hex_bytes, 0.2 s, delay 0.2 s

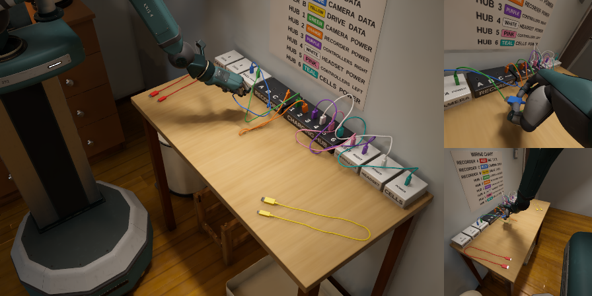R 7 816 1121, 22 90 38, 91 -5 -41, 5, tips 18 33 106, 18 60 108, 6 45 63. Base. Camera 897, -3 68 73, 100 5 0

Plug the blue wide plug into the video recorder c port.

82B8A57E482F6E76A5FFF7FF7ED80780081380D800800800800800800
